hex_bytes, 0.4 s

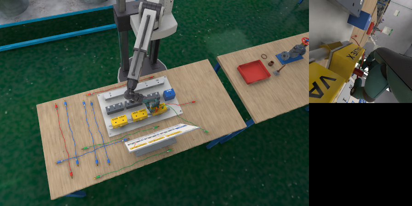R 138 1333 589, 60 34 -72, 75 5 65, 9, tips 18 27 104, 17 69 106, 7 33 79, -8 30 70, -18 30 62. Base. Camera 2276, 8 90 43, 100 -9 0

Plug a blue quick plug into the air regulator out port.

7FE8027C0800800800E978008008008027EA7FC80480782180481383D7FD80983C800800800
